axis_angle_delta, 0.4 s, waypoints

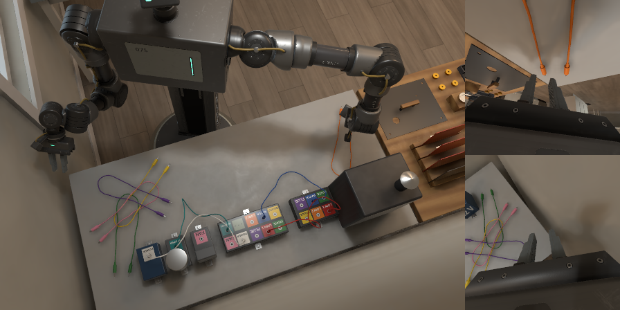R 411 -379 163, 65 0 -76, 0 -100 0, 26. L -2 700 58, -51 24 -83, -44 -90 1, 26. Base. Camera 741 256 1489, -33 -2 -94, -13 99 2

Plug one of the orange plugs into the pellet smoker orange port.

right position: 0.0 -0.1 0.0
left position: 0.1 -0.1 -0.7; rotation: 0.67 0.51 -0.53 1.2
